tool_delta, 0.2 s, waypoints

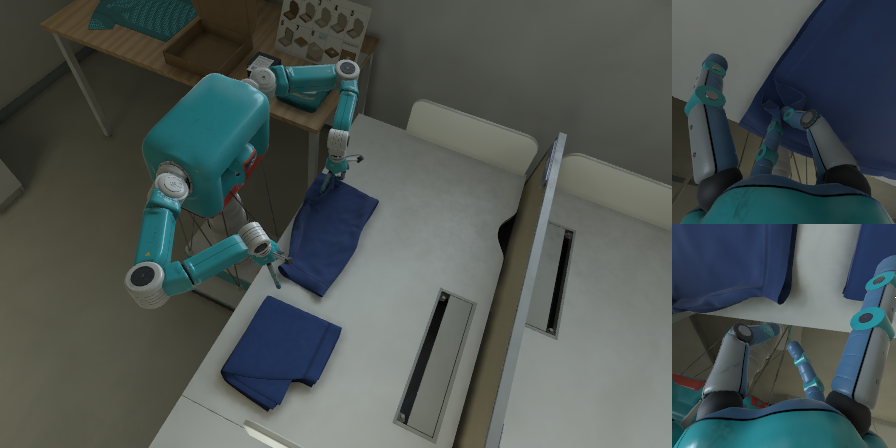R -124 1251 675, 13 97 22, -92 20 -33, 18, tips 0 -16 123, 96 0 108, 0 15 123, -96 0 109. L 91 1343 1089, 2 100 -1, 79 -3 -62, 0, tips 0 3 123, 76 0 121, 0 -6 128, -85 0 117. Base. Camera 1392, 6 84 55, 100 -7 0

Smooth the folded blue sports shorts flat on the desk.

R500500500t500501500i500500500m500500500r500500500 L502497489498500498500t500468470i500500500m500553444r500500500 B500500500
